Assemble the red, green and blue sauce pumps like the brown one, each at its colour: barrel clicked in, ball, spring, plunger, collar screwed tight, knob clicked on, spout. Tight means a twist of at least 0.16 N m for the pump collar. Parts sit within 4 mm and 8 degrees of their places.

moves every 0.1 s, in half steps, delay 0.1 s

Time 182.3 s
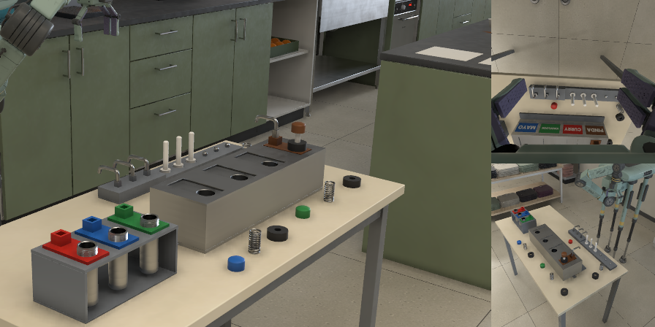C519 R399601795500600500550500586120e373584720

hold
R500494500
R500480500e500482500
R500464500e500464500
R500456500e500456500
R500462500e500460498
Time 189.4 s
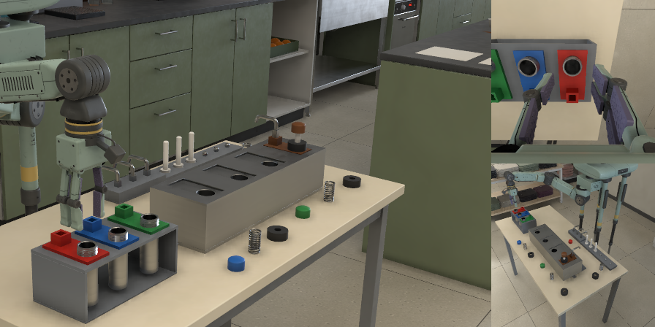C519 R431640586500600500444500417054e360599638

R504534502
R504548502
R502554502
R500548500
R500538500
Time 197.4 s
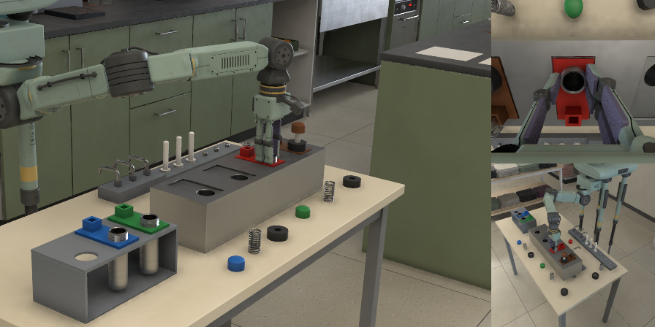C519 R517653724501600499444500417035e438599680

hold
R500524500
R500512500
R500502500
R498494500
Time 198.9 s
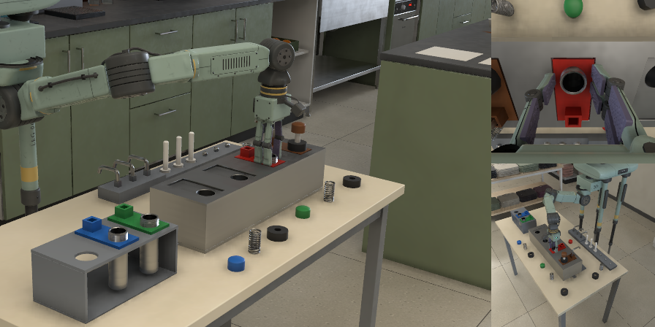C519 R517654724501600499444500417050e438599680

hold
hold
R496478496
R491456488500500500504
R476450461
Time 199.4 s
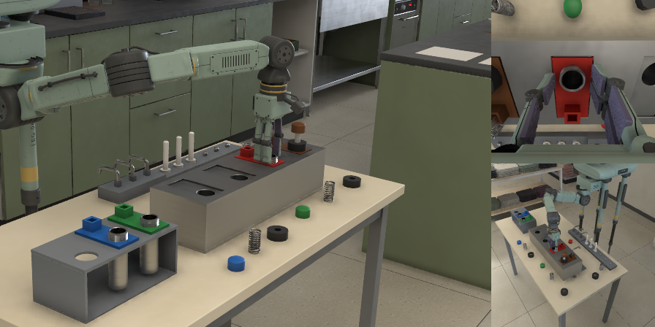C519 R517651724501600500444500417050e438598680

R460458432
R451472415
R447486411
R445496411
R445498409
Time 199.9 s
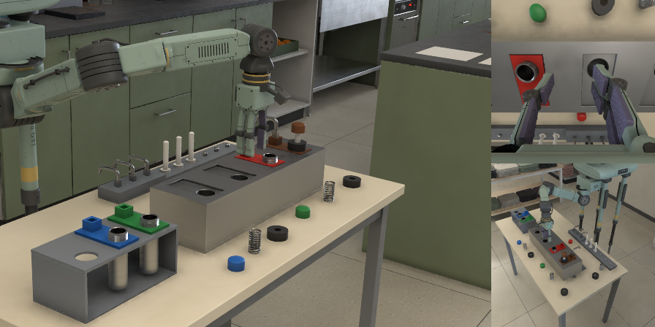C519 R505643704501600499444500417054e425592667

R445496409
R445496409500498502500
R445496409
R445498407
R447498409
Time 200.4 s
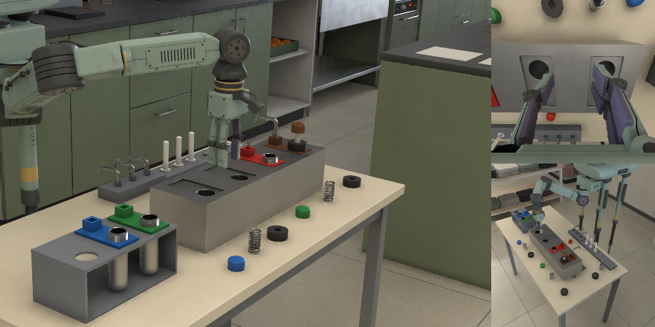C519 R490642679501600500445500417054e406591652

R445498409
R445498409
R445496409
R445496407
R445498409
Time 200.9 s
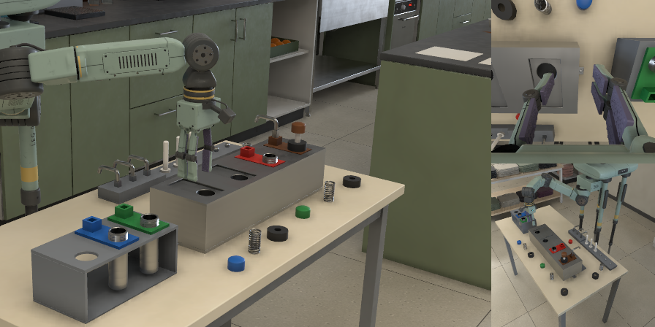C519 R475641654501600500445500417054e388592644

R445498407
R445498409e451514485
R447498411500500502500
R449502417
R460510434
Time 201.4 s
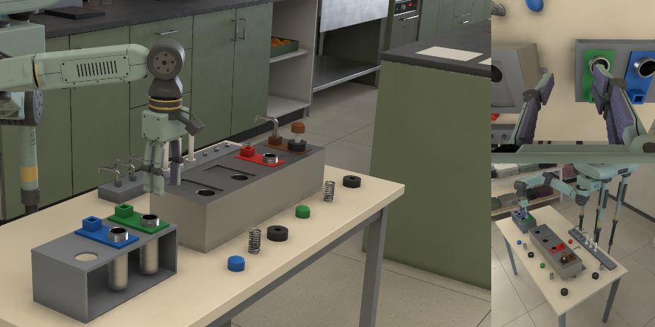C519 R461640630500600500445500417054e373595640

R474516457
R489512481
R498506494
hold
hold
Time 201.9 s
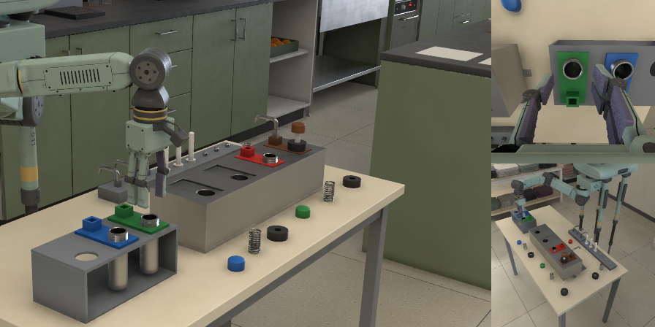C519 R456643621500600500445500417054e368598638

R500514502
R500528502
R502538502
R502542500
R500538500
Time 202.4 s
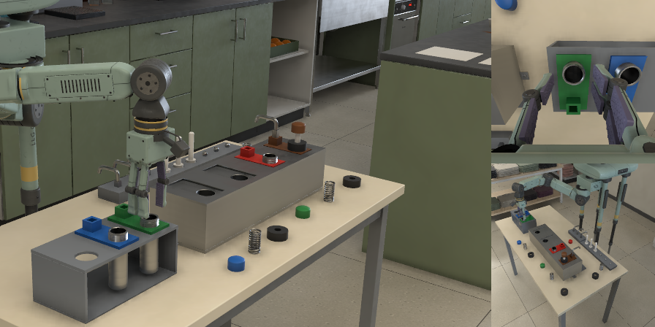C519 R456649622500600500445500417054e368600638

R500530500
R500514500
hold
hold
R500500500500500500460
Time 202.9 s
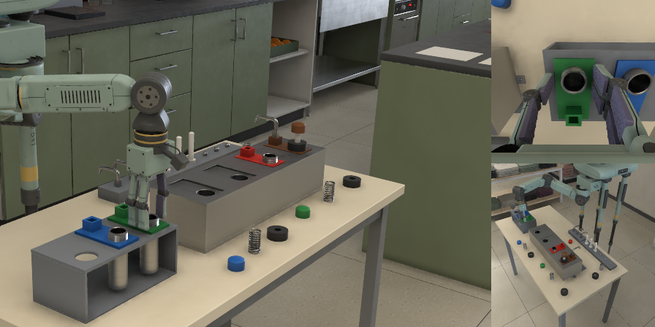C519 R456654622500600500445500417054e367603637

R500500500500500500460
R500500500500500500460
R500500500500500500460
R500500500500500500460
R500500502500500500464
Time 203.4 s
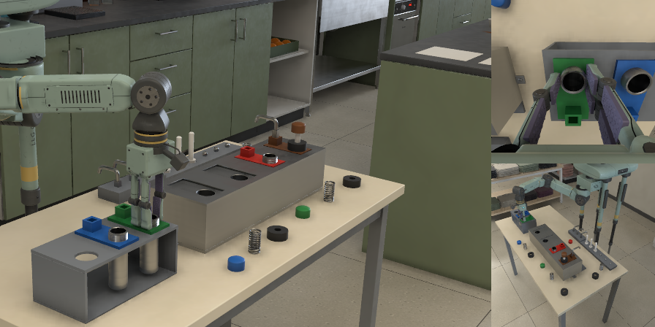C519 R456654622500600500445500417035e367603637

hold
hold
hold
hold
hold
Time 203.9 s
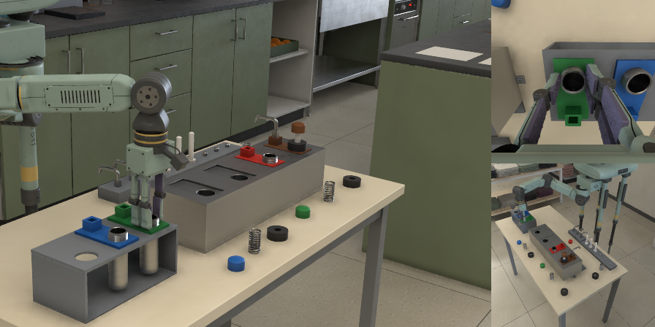C519 R456654622500600500445500417035e367603637

hold
R500478500
R498454500
R498434500
R498424500
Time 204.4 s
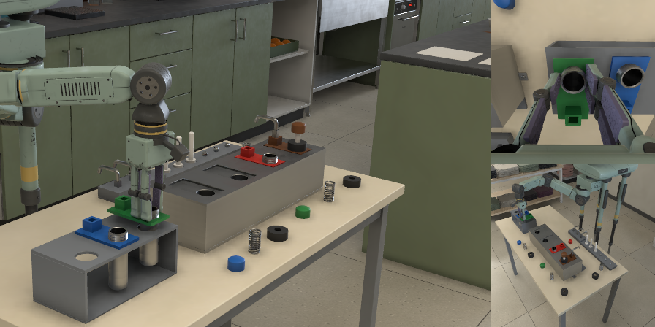C519 R456648622500600500445500417035e368600637

R500422500
R502422502
R507424510
R511434521
R529456548
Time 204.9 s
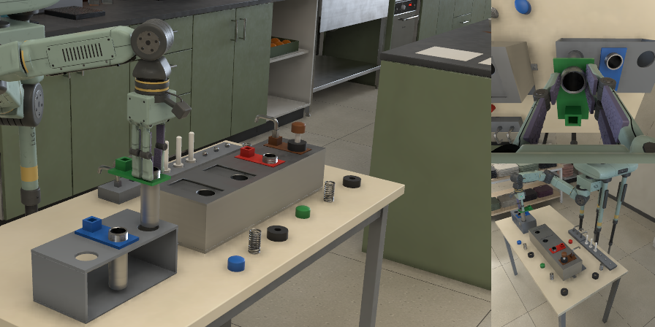C519 R456628623500600500445500417035e371591641

R544478576
R553494591
R553496591
R551496591
R553496591
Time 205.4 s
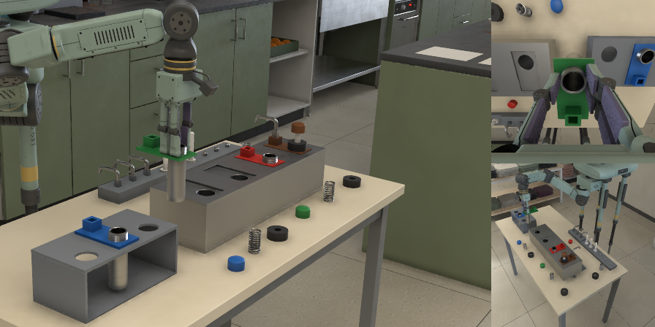C519 R469623645499600500445499417035e380586645

R553498591
R553498591e561508517
R553496591e569520516
R553498589e567512524
R553496591
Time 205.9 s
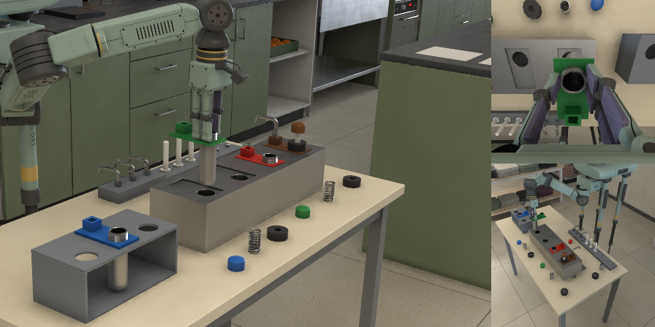C519 R483623670500600500445500417035e397586650

R551496589
R551498591
R551502585
R540508566
R525516545
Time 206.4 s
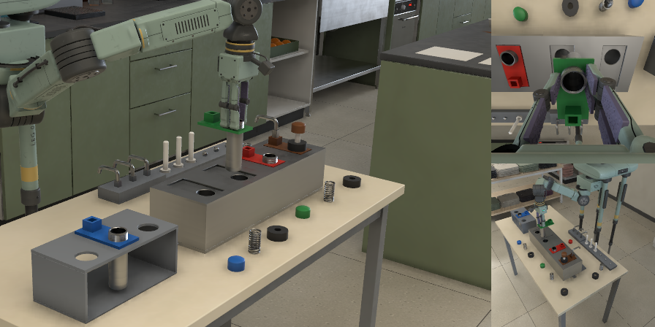C519 R497623693499600500445499417035e414586661

R511512519
hold
hold
hold
R498514498500500498500
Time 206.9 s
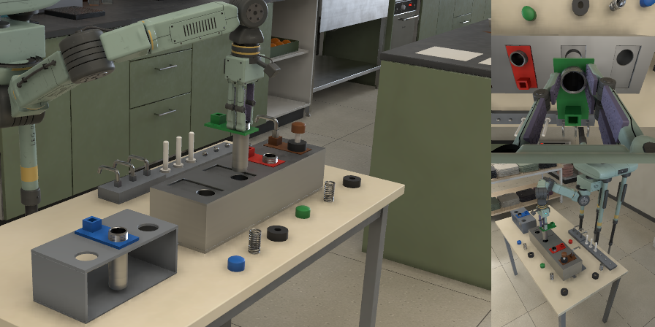C519 R499625697500600500445500417035e418586664

R498528498
R500534498502500498500
R500528500
R500516500
hold
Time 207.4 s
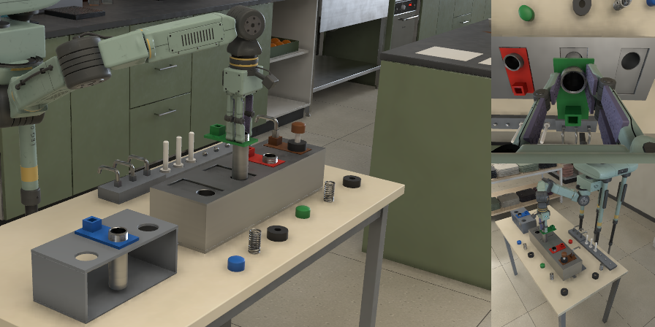C519 R499632697501600500445501417035e417589661

hold
hold
R500516500
R500536500
R500550500
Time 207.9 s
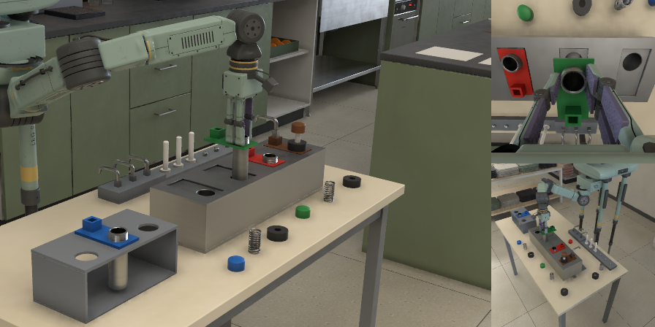C519 R499635697501600500445501417035e417590661

R498556500
R498556500
R500554500
R500544500
R500532500
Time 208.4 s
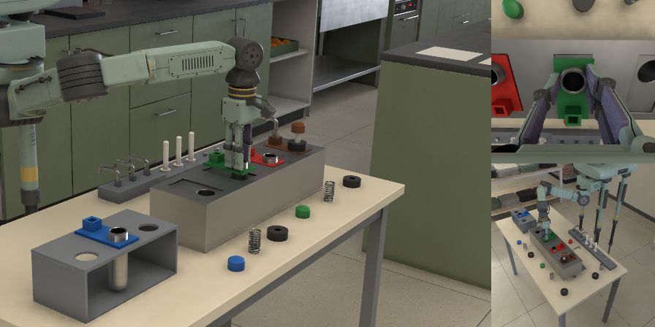C519 R499650697501600500445501417035e417596658

R500524500
R500524502
R500530500
R500538500
R498538500
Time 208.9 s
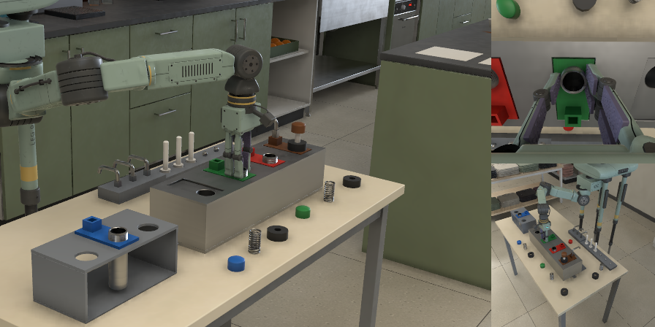C519 R499653697502600500445501417035e417598657

hold
R498524500
R498514500
R498502500
R498494500
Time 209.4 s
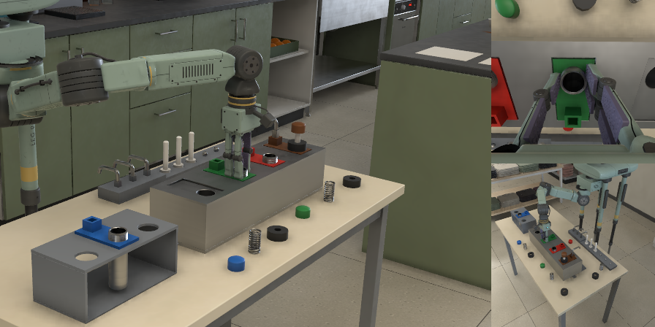C519 R499654697502600500445501417035e418598657

R498492500
hold
hold
R498496500
R498500500500500500515
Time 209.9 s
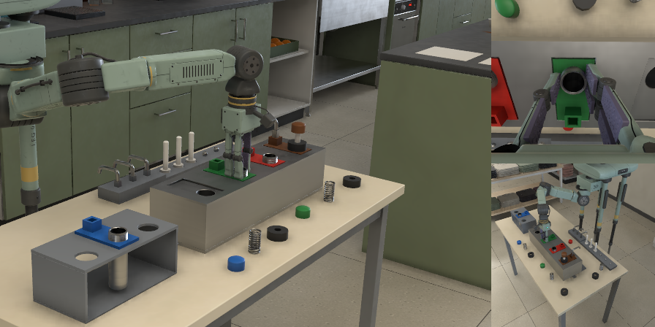C519 R499654697501600500445501417035e417598657

hold
hold
hold
hold
hold
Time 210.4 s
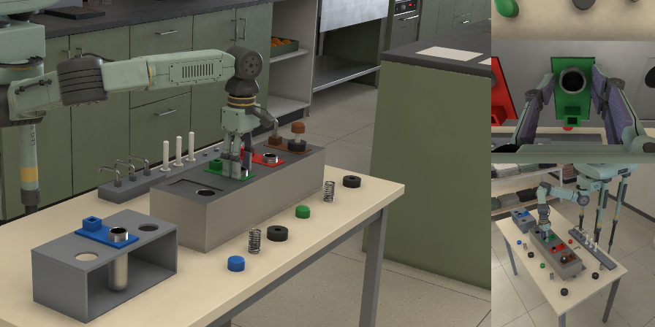C519 R499654697501600500445501417050e417598657

hold
hold
R498480494
R491460482500500500504
R471458456
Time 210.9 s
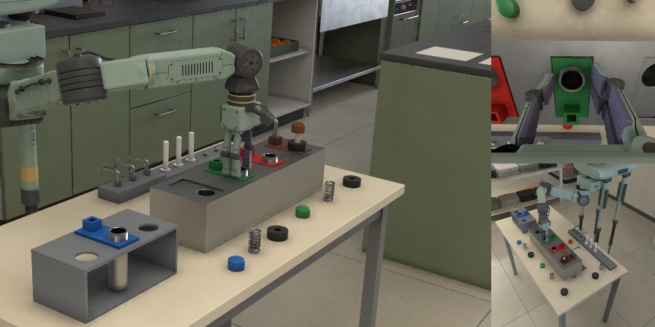C519 R499651696501600500445501417050e417597657

R456470426
R449482413500498502500
R447490409
R445494411
R445494411e432510466
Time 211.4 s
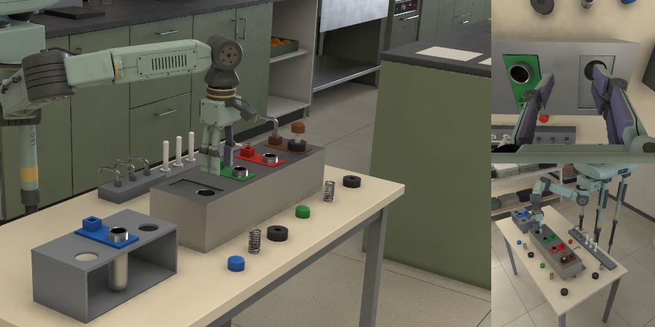C519 R486645675501600500445501416054e402594649

R445494411
R445496409500498502500
R447494411
R447494409
R445494407
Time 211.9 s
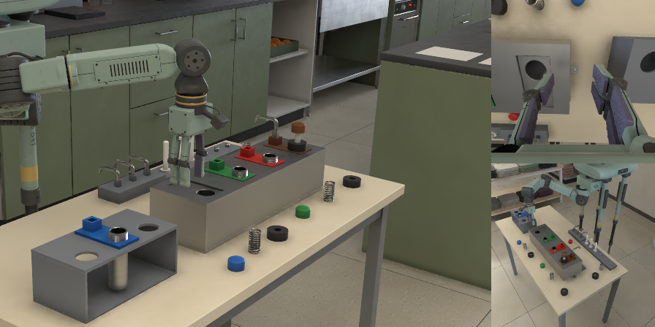C519 R472643651501600500446501416054e384597641

R445494409
R445494409
R447494411
R447494411498498502500
R447494411
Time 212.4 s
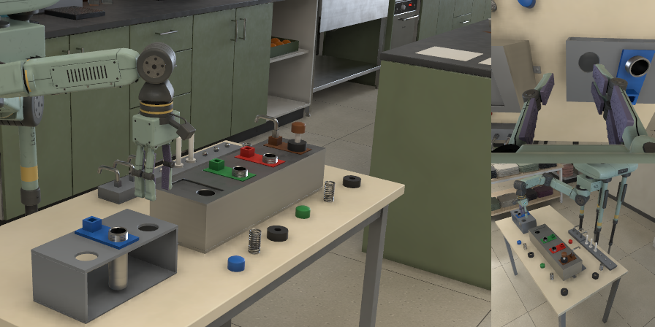C519 R457641626501600501446501416054e370598638

R447496411
R447498415500500500500
R458508434
R474516457
R489514481
